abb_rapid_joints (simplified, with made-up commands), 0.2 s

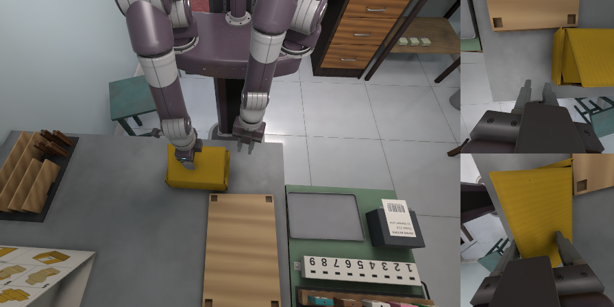R joints -10 35 28 101 2 22 -82, 390 -130 122, -10 0 -99, 99 -1 -10, 73. L joints -26 15 54 102 33 -2 -17, 350 50 121, 17 -7 -98, -19 -98 3, 26. Torso joints 781. Base. Camera 713 34 799, -45 -4 -89, -7 100 -1
T_ROB_R: MoveAbsJ [-9.7,34.8,28.4,100.5,2.2,22.0,-81.6], v10, fine, tool0;
T_ROB_R: g_MoveTo 72.5;
T_ROB_L: MoveAbsJ [-26.3,15.1,53.5,102.3,32.5,-1.8,-17.3], v10, fine, tool0;
T_ROB_L: g_MoveTo 26.0;
Set_torso [780.6];
Set_base [0.0,0.0,0.0];

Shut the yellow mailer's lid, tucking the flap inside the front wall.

T_ROB_R: MoveAbsJ [-10.7,35.3,25.6,109.5,-3.4,8.5,-74.6], v200, fine, tool0;
T_ROB_R: g_MoveTo 71.5;
T_ROB_L: MoveAbsJ [-15.7,1.4,65.1,105.2,18.9,-9.3,-24.6], v400, fine, tool0;
Set_torso [775.8];
Set_base [0.0,-0.1,0.0];
